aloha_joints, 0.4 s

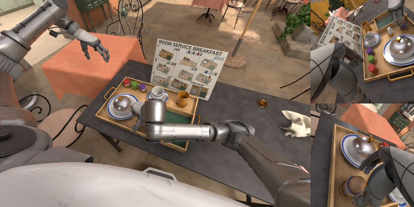R joints 47 12 -79 122 18 -86 56, 393 171 905, 0 0 -100, 63 78 0, 61, tips 12 12 134, 26 89 136, 6 90 135, -11 43 71. L joints 50 72 -33 74 115 -89 -69, 629 492 1052, 0 0 -100, -16 99 0, 95, tips 10 5 134, 26 -106 136, 6 -107 135, -11 -44 71. Torso joints 770. Base. Head 14 54. Camera 126 21 1458, 56 14 -82, 25 -97 0
[0.874, 1.262, -0.576, 1.298, 2.007, -1.557, -1.197, 0.92, 0.010, 0.005, 0.134, 0.026, -0.106, 0.136, 0.006, -0.107, 0.135, -0.011, -0.044, 0.071, 0.822, 0.203, -1.372, 2.133, 0.318, -1.501, 0.970, 0.59, 0.012, 0.012, 0.134, 0.026, 0.089, 0.136, 0.006, 0.090, 0.135, -0.011, 0.043, 0.071, 0.770, 0.000, 0.000, 0.000, 0.251, 0.949]

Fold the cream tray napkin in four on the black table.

[0.874, 1.262, -0.576, 1.298, 2.007, -1.557, -1.197, 0.92, 0.009, 0.005, 0.134, 0.025, -0.107, 0.135, 0.006, -0.107, 0.135, -0.011, -0.044, 0.071, 0.875, 0.183, -1.303, 2.196, 0.393, -1.600, 0.979, 0.59, 0.012, 0.012, 0.134, 0.026, 0.089, 0.136, 0.006, 0.090, 0.135, -0.011, 0.043, 0.071, 0.770, 0.000, 0.000, 0.000, 0.250, 0.949]
